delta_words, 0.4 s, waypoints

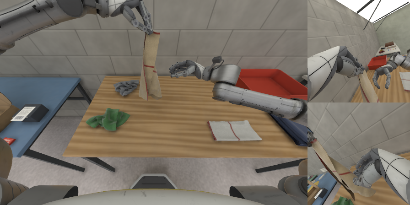R 97 292 461, -94 34 -2, -3 -3 100, 30, tips 15 27 134, 24 74 135, 6 74 135, -11 75 131. L -20 115 472, 62 79 5, -67 56 -49, 0, tips 18 -48 134, 27 -54 135, 7 -53 137, -11 -51 131. Base. Head 0 49. Camera 621, 0 75 66, 100 0 0

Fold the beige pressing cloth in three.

R right 3 down 9 cw 1 open 1t500500500i500500500m500500500r500500500 L up 3 away 1 tipnear 12 ccw 2 tipright 8 open 1t501485494i495512495m500507496r500500500 B500500500
